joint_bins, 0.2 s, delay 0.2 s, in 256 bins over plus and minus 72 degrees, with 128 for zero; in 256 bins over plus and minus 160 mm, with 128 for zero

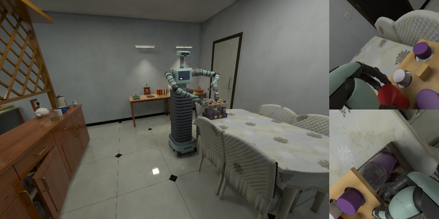R joints 52 10 -75 53 124 -39 116, 444 150 210, 0 100 0, 0 0 -100, 4, tips 12 30 105, 17 46 106, 2 47 105. L joints 45 72 -70 111 50 -51 75, 451 286 267, 0 0 -100, -99 16 0, 31, tips 11 -18 104, 22 -61 105, 2 -62 105. Torso joints 448. Base. Camera 1753 -873 675, -90 29 -31, 32 95 -4

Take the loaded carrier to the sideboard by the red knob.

128 128 128 128 128 128 128 36 128 125 128 128 132 128 128 131 128 128 128 128 128 128 128 128 52 128 128 128 128 128 128 128 128 128 128 128 128 128
